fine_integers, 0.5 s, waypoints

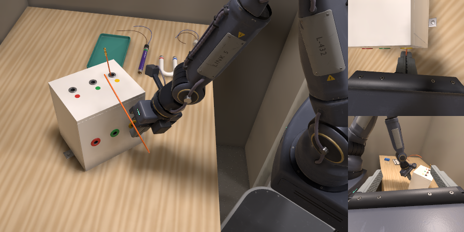R 471 -40 381, -25 97 -7, 92 26 28, 110. L 464 343 89, 46 20 -87, -32 -87 -37, 1. Camera 98 751 726, 37 -58 -72, -79 -61 9
47114,-3996,38054,-8797,-15582,-11987,11000,46379,34252,8919,-27101,5818,-6019,108

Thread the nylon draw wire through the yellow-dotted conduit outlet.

47120,-3984,38052,-8791,-15587,-11994,11000,46389,34221,8959,-27082,5786,-6009,127
